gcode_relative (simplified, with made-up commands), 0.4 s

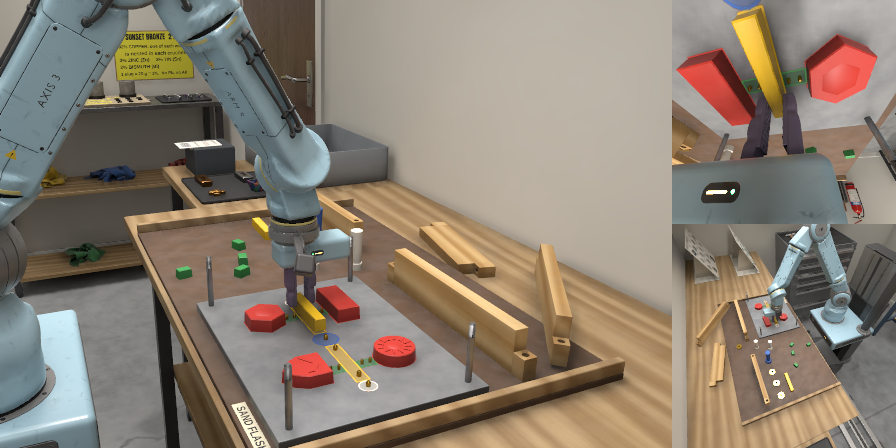R 466 -36 47, 1 0 -100, -100 0 -1, 15. Base. Camera 162 -840 445, 39 86 -32, 91 -41 1

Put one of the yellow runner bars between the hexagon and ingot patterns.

G91 G1 X0.0 Y-0.3 Z-3.3 A0.0 B0.0 C0.0 S0.0
